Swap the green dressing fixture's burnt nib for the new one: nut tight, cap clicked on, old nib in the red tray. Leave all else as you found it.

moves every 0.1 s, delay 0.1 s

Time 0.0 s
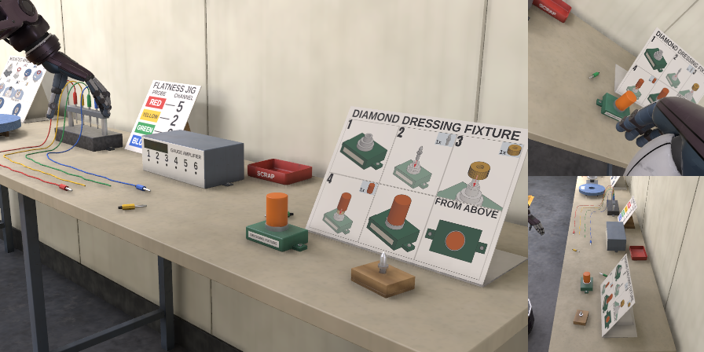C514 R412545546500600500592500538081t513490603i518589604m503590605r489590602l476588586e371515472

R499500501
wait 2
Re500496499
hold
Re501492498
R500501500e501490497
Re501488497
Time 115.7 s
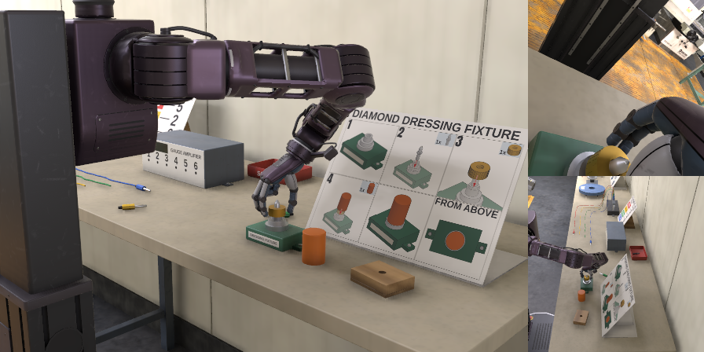C514 R507599567499600501413499451044t512511605i520568606m505567605r492534555l482533550e530522527

R499499501500442499500
R500499500500441499500
R500499499500441498500e469473533
R499499500500442499500
R499500500500442499500
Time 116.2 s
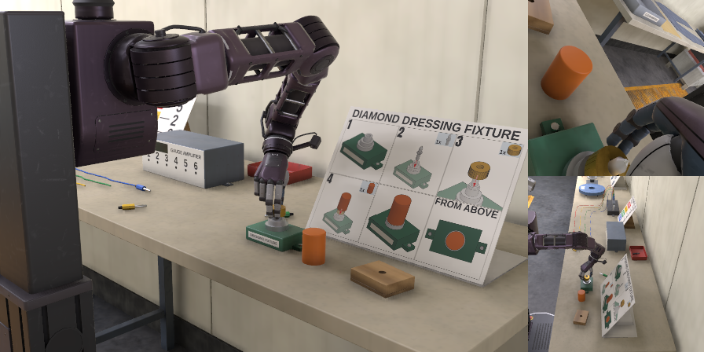C514 R507599567499600500499500400044t512511605i520568606m505567605r492534555l482533550e516511544

R500500500500442499500
R499499500500442499500
R499499500500442500500
R499499500500443500500
R499499499500442500500e505489492
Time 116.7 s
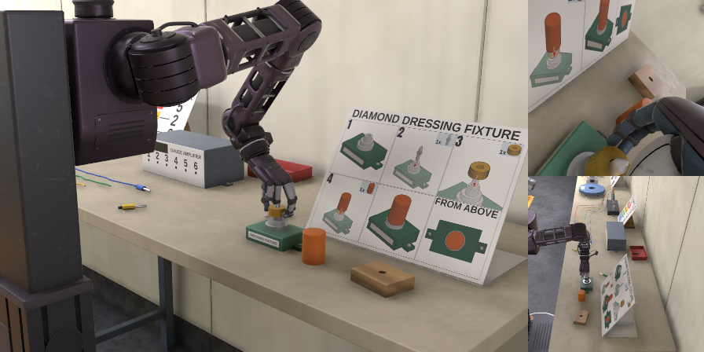C514 R507600567499600500585500448044t512511605i520568606m505567605r492534555l482533550e512503546

R499500499500442500500e515497485
R499500500500442500500e532507471
R499500500501443500500e542515458
R500500500501443500500e540513452
R499500500501442501500e538513443
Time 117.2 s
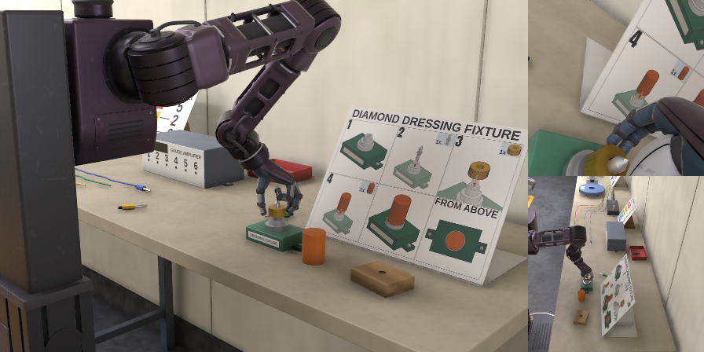C514 R507599567500600499588501547044t512511605i520568606m505567605r492534555l482533550e526506531

R499500500501442501500e535514436
R500500500501443500500e529515435
R501500500501444500500e519509446
R501499500501446500500e510501463
R501499501501456501500e503493484
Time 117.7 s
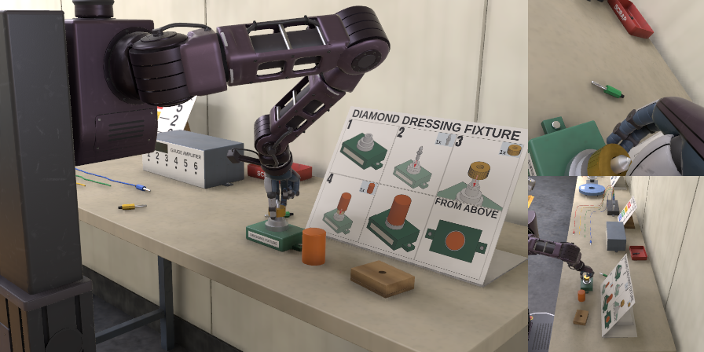C514 R506600566501600499505501600044t512511605i520568606m505567605r492534555l482533550e538510505

R501499502501475501500
hold
hold
hold
hold
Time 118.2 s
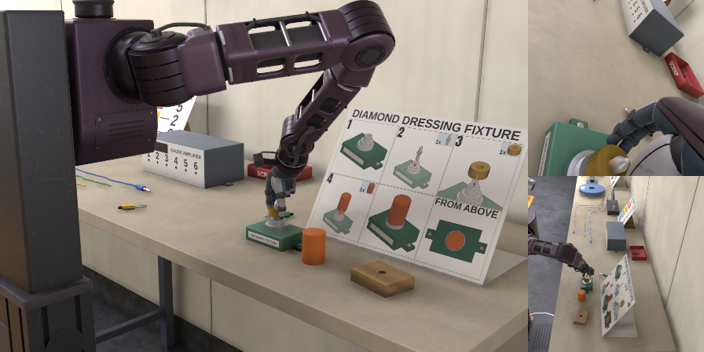C514 R507599566500600500474500596044t512511605i520568606m505567605r492534555l482533550e538508504

Rt500503500i500497500m500497500
Rt500505500i500495500m500495500
Ri500495500m500495500
Rt500505500i500494500m500495500
Rt500504500i500494500m500495500
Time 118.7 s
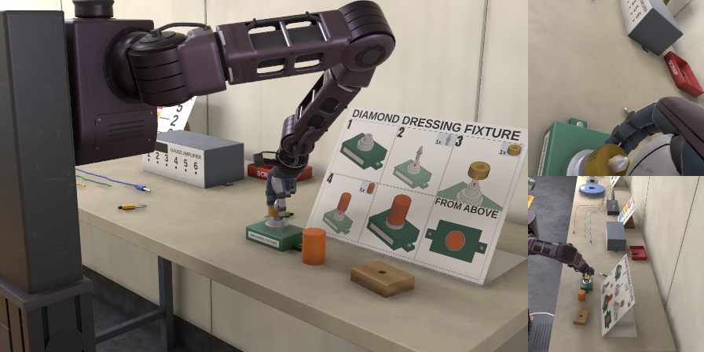C514 R507599567500600500474500597034t512516605i520562606m505562605r492534555l482533550e538508504

Rt500504500i500498500m500499500
Rt500502499i500497499m500498499
Rt501509498i500494498m500496498r500500499l500500499
Rt501515496i499490497m500492497r500500497l500500498
Rt502517496i499489497m499491497
Rt501517496l501500498
Rr500500498l501500498
Rr499500498
Rr499500498l500500498
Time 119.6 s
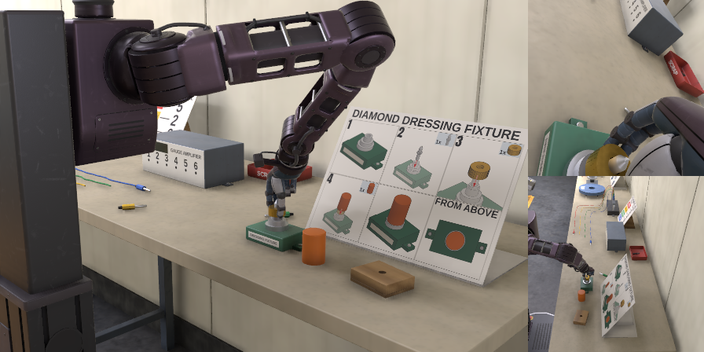C514 R507600567500600500474500597029t513519604i520560605m505560605r492534551l483533546e538508504

hold
R498499501500514500500m500491498r500500498l500500498e505518486
R498500501500532500500e508543474
R499500499500547500500
R500500499500555500500t503518496i499492499m500493498r500501498l500501499
R499500499500555499500
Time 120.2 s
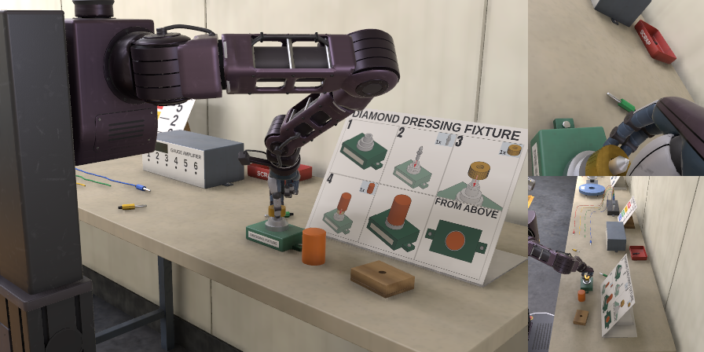C514 R507600567500600500521500598029t511518604i521560605m505560605r492534549l482533544e539525499

R499499500500549499500t503517496i498490498m500492497l500501499e492514535
R497500501500546500500e486479559
R498500501500548500500
R499499500499551499500e460444580
R500499500499555498500e457458566
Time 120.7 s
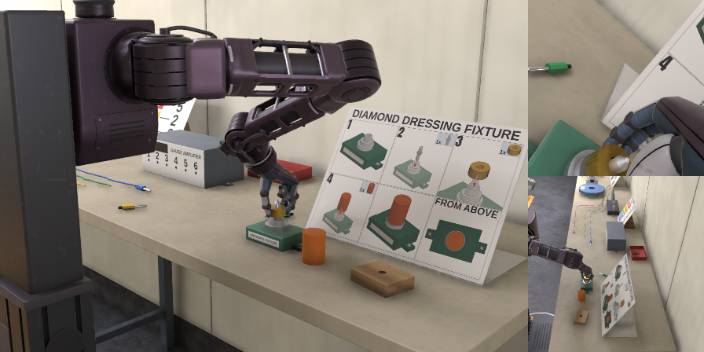C514 R507600567498600500589502546028t511519604i521560605m505560605r492535547l482534543e530515528

R500499500499558498500e463477547
R500499499500559499500e472491531
R500499499500560499500e479497522
R500499500499559499500e485500515
R499499500499559500500e490502510
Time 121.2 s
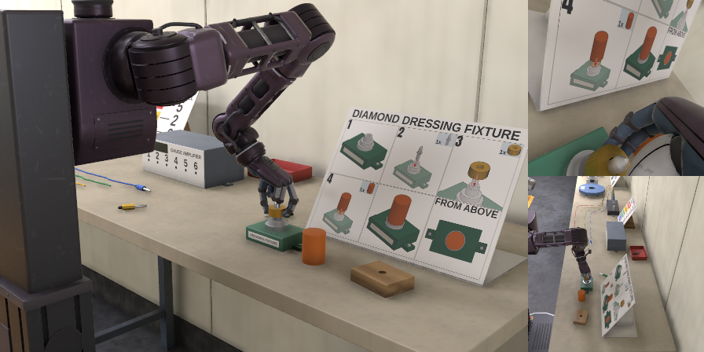C514 R507600567500600500586500449029t512518604i521559605m505560605r492535547l482534543e516509544

R499499499500558500500t504518496r500501500l500501499e496503504
R499499499500558500500e502506499
R499499499500558500500
R499499499500558500500e514510488
R500499499500558500500
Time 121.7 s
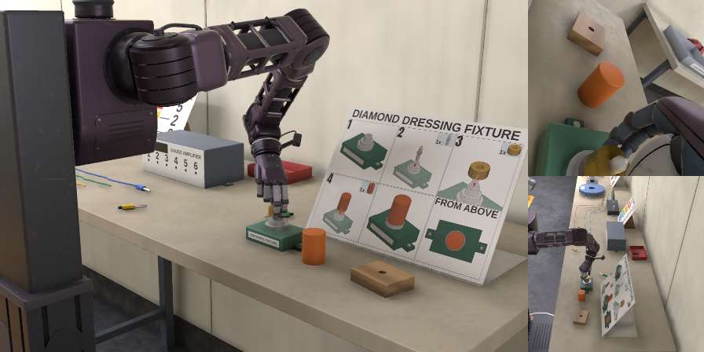C514 R507600567499600500499500400029t512518605i520559605m505559605r492536547l482535542e518513542

R499499499500558500500
R499499499500558500500
R499499499500558500500
R499500499500558500500e528508457
R499500499500558500500e530517447
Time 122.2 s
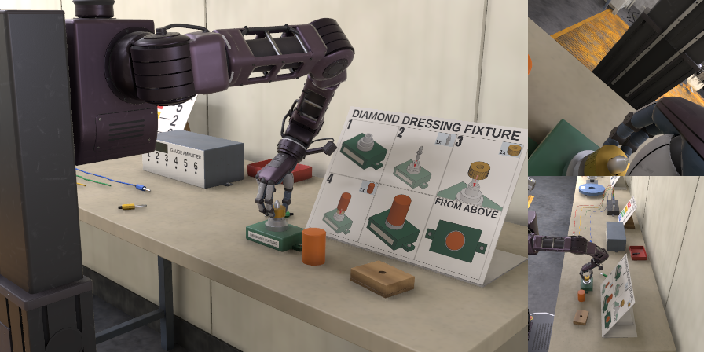C514 R507600567500600500414500450029t512518605i520559605m505559605r492536547l482535542e530516527

R499499498500559500500
R499500498500559500500e519501449
R499500499500556500500e513496458
R499499499501551500500e509497465
R499499499501533500500
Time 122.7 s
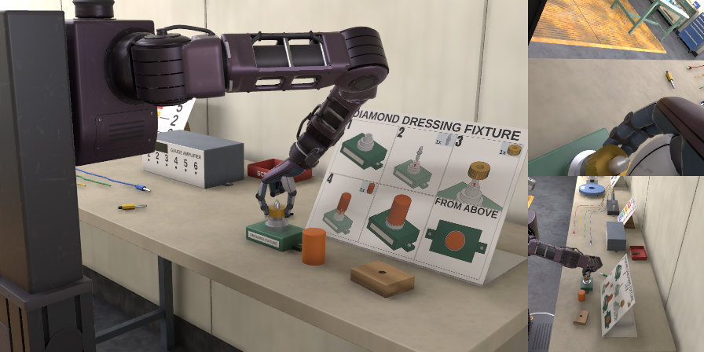C514 R507600567500600499412501547028t511519604i520559605m504560605r492536547l482535542e538517505

R498499499501515500500
R498499499501503500500
Rt505517495i497489497m501492498
hold
Rt503510498i499493499m501495499
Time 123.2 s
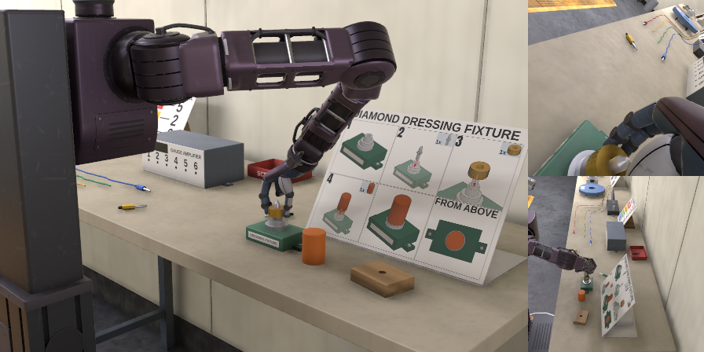C514 R507600567500600500424500564029t512519604i520560605m505560605r492536547l482535542e539516503

Rt500502500i501499500m500499500
Rt499498500i501502500m499501500
Rt499497500i500504500m499503500
R499500500t500493500i500507500m500507500r500500501l500499501
Rm500507499r500499504l501498502
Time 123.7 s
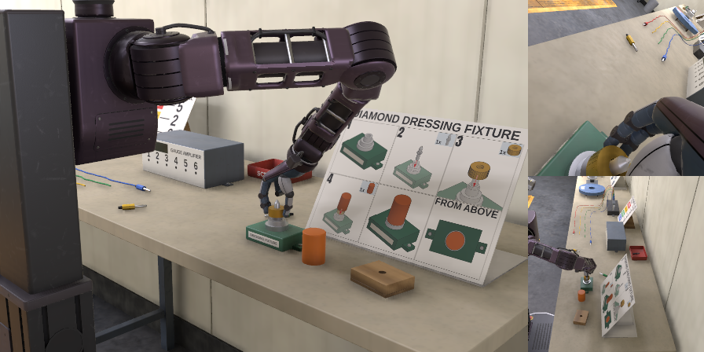C514 R507600566500600500423500564034t511516604i520563606m504563606r492536547l482535542e539516502

Rt501496500m501503500r500499503l500499503
Rr500499505l500499503
R498499500500493500500r500499504l500499505
R499500500500475500500i499500500r500499504
R499500500500458500500
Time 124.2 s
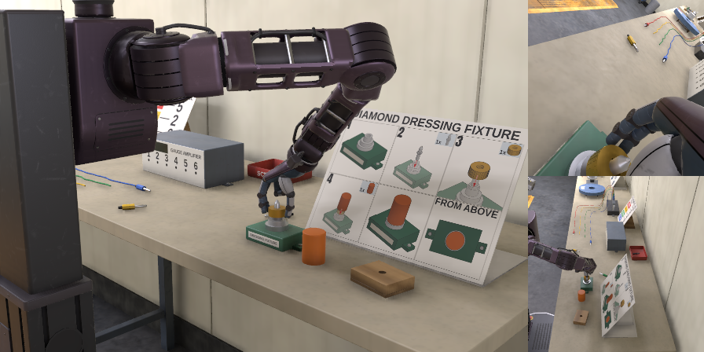C514 R507600566500600500419500558044t512511605i520568606m505567606r492534553l482533548e539519503

R499500501500448500500r500500502
R498499501500444500500l501500501
R498499501500442500500
R498499500500442499500e480496548
R498500500500442499500e474481553
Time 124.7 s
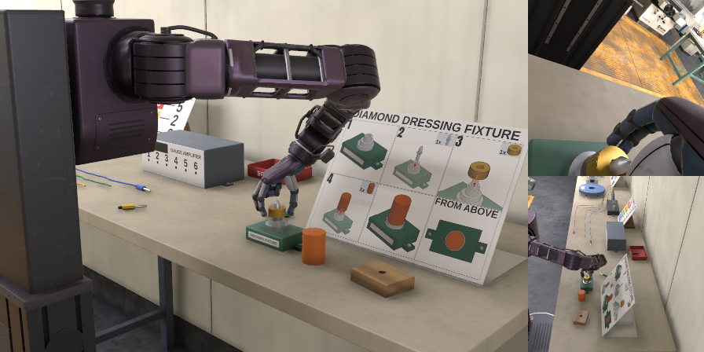C514 R507600567499600501405499468044t512511605i519568606m505567606r492534556l482532550e533524522

R499499500500441499500e470477551
R499498501500441499500e468476545
R499499500500441499500e469476536
R500499500500442499500
R500500500500442499500
